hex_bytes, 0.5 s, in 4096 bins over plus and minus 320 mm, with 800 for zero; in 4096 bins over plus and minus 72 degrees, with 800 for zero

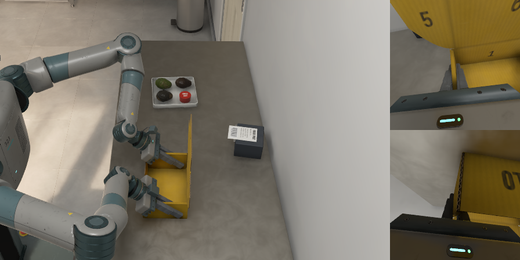R -5 1283 924, 76 65 0, -1 0 100, 9. L -5 1284 1154, 77 63 1, 1 0 -100, 9. Base. Camera 1316, 3 69 72, 100 -4 0

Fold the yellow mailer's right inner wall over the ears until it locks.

6F28079417FB7FD7FAFFF90F7FB93B8087FE7FBFFC800800800
